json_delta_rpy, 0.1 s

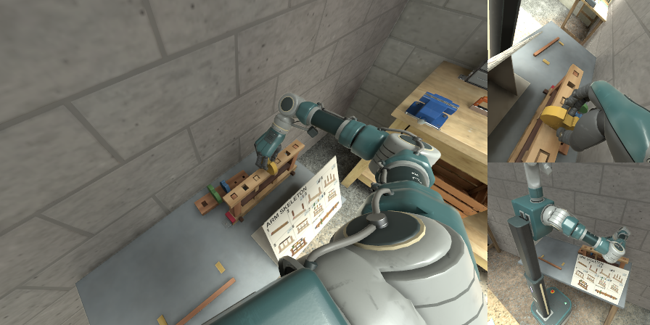R 439 -303 255, -4 -1 -100, -25 97 0, 25, tips 16 26 124, 25 66 126, 7 66 125, -10 42 57, -22 41 52. Base. Head -27 56. Camera 117 -38 866, 50 -25 -83, -45 -89 0

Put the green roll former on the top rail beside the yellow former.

{"arm": {"grip": 0.33, "thumb": {"thumb_x": -1.1, "thumb_y": 0.8, "thumb_z": 0.0}, "index": {"index_x": -0.9, "index_y": 0.3, "index_z": 0.0}, "middle": {"middle_x": -0.9, "middle_y": 0.6, "middle_z": 0.0}, "ring": {"ring_x": 0.0, "ring_y": -0.6, "ring_z": 1.8}, "little": {"little_x": 0.5, "little_y": -0.6, "little_z": 1.7}}}
